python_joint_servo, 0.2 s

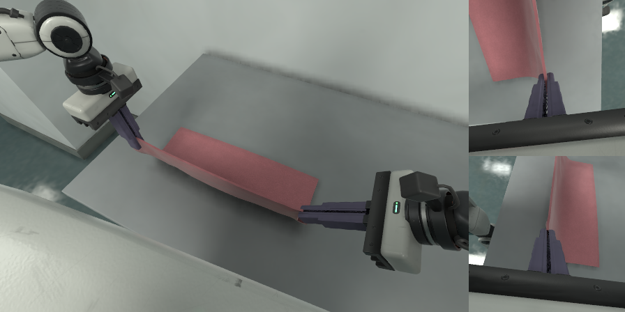R joints 84 60 -102 134 -98 38 -13, 335 -48 311, 10 66 -74, 99 -10 4, 3. L joints 103 79 -109 119 89 -80 -56, 378 357 302, 3 -4 -100, -99 10 -4, 3. Torso joints 406. Base. Head 20 54. Camera 138 25 720, 55 20 -81, 35 -94 0
right.servo_j([1.459, 1.048, -1.785, 2.343, -1.718, 0.660, -0.223])
right.gripper.move(0.003)
left.servo_j([1.789, 1.379, -1.898, 2.079, 1.559, -1.403, -0.980])
left.gripper.move(0.003)
torso.move(0.406)
base.move(0.000, 0.000, 0.000)
head.move(0.352, 0.950)

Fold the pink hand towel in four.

right.servo_j([1.460, 1.044, -1.785, 2.331, -1.698, 0.664, -0.235])
right.gripper.move(0.000)
left.servo_j([1.788, 1.371, -1.897, 2.065, 1.569, -1.406, -0.988])
left.gripper.move(0.000)
